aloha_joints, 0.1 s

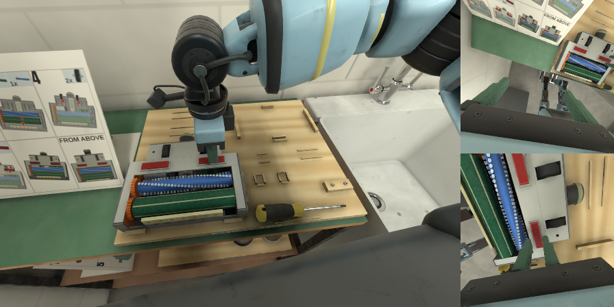R joints 139 18 -102 104 -73 80 -3, 451 -29 98, 0 1 -100, 100 -8 0, 22. L joints 162 58 -89 115 128 -113 65, 358 278 311, 0 0 -100, 0 -100 0, 110. Torso joints 376. Base. Head -12 52. Camera 199 -15 411, 60 -13 -79, -21 -98 0
[2.821, 1.012, -1.549, 2.000, 2.236, -1.966, 1.131, 1.00, 2.420, 0.316, -1.784, 1.807, -1.281, 1.394, -0.056, 0.20, 0.376, 0.000, 0.000, 0.000, -0.210, 0.907]

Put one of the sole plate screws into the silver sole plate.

[2.821, 1.010, -1.550, 2.000, 2.236, -1.965, 1.132, 1.00, 2.430, 0.422, -1.767, 1.910, -1.287, 1.416, -0.174, 0.20, 0.376, 0.000, 0.000, 0.000, -0.210, 0.907]
